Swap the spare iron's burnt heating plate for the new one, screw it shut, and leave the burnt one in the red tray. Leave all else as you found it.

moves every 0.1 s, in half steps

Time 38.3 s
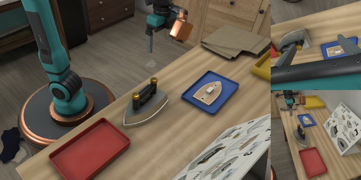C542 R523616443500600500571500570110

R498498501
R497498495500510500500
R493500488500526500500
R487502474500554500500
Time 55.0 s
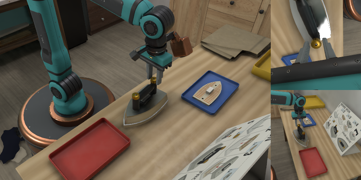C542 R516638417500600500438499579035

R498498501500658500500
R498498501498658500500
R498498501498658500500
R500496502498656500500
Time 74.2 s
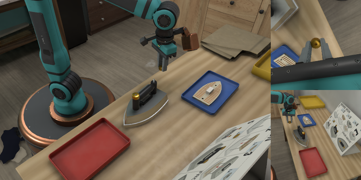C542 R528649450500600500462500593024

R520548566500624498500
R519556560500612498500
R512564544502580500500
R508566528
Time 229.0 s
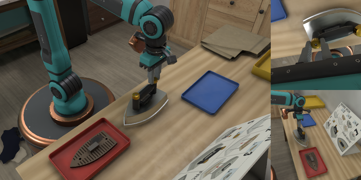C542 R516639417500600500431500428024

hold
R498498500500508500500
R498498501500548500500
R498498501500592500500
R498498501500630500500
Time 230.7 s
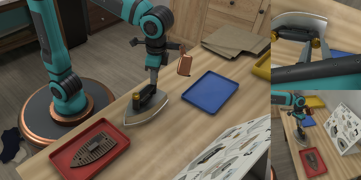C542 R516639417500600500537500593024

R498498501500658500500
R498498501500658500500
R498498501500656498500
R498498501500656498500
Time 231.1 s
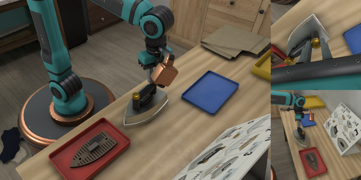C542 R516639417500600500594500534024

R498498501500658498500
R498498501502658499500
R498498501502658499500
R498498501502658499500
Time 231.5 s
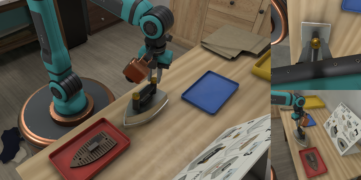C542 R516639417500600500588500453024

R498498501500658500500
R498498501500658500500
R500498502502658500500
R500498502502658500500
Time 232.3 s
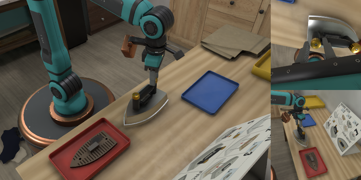C542 R516639418500600500470500405035

hold
R500498500502502500500
R500498500502492500500
R500498500500454500500
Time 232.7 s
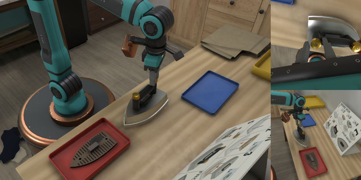C542 R516639418500600500466500406035

R498496501500412500500
R498496501500376500500
R498498501500358500500
R498498500498352500500
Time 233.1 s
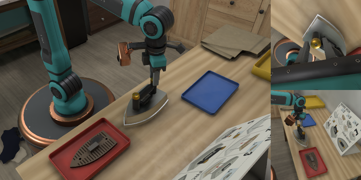C542 R516639418500600501528501404035

R498498500498350500500
R498498501498348500500
R498498501498348500500
R498498501498348500500
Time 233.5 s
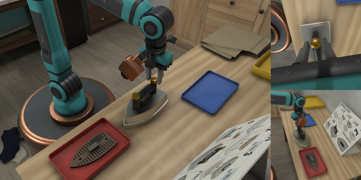C542 R516639417500600500589500453035

R498498501498350500500
R498498501500350500500
R500498502500356500500
R500498500500394500500
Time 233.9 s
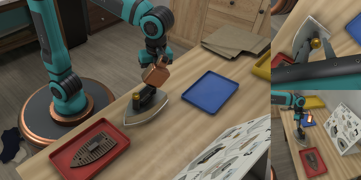C542 R516639418500600500595500530035

hold
R498496500500474498500
hold
hold
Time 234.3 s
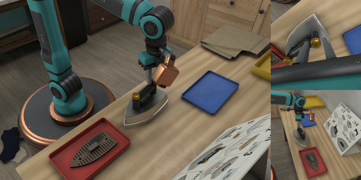C542 R517639417500600500588500547035

R498498501500500500478
hold
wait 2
R498498501500508500500
R498498501500544500500
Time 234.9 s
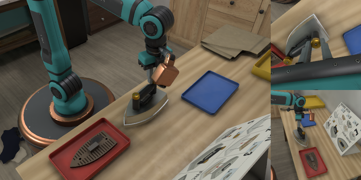C542 R516639417500600500589500546024

R498498501500588500500
R498498501500624500500
R498498501500642500500
R498498501500648500500
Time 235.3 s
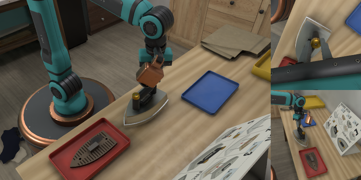C542 R516639417500600500600500495024

R498498501500650500500
R500498502500650500500
R500498502500650500500
R500498502500650500500
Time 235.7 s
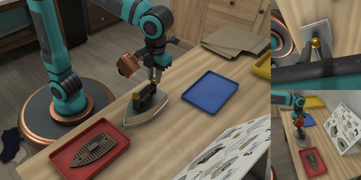C542 R516639417500600500566500425024

R500498502502652500500
R500498502502652500500
R500498502502644499500
R500498500500606498500
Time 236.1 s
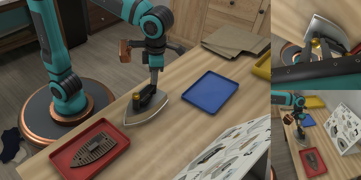C542 R516639417500600500502500400024

R500498500500564498500
R498498501500528500500
R498498501
hold
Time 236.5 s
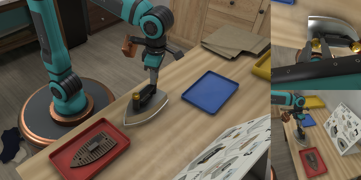C542 R517639417500600500467500406024

hold
R498498501500502500516
hold
hold
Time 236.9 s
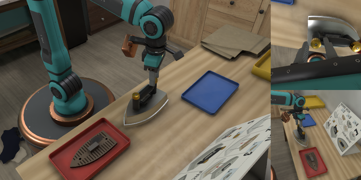C542 R516639418500600500465500406040

hold
R498494500
R498478500
R496456501499496498500
R486438509492478490500
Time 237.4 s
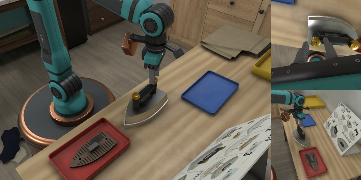C542 R516636417501600499466500406040

R474428516484458480500
R459428525474436471500
R450432531465422467540
R447438535456416467540
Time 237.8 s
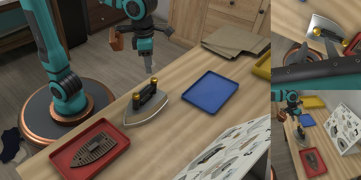C542 R512626420514599491492492401044

R445440534450414468540
R445440534445416471540
R445442534442422474526
R452448530447434480500
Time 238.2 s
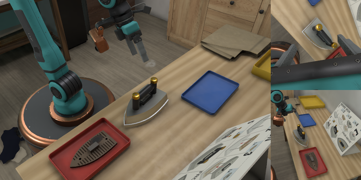C542 R503616426539589476535461415110

R462460524456450486500
R476474515471470491500
hold
hold
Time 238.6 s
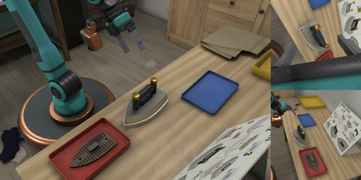C542 R499613428549582470547446430110

R498496501498498500500
R500498502
hold
hold
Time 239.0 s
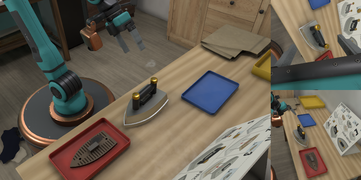C542 R499612428549582470547446430110

hold
hold
hold
hold
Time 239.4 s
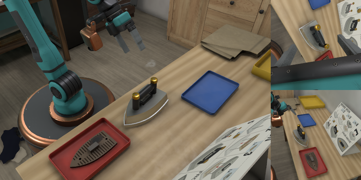C542 R499612428549582470547446430110

done
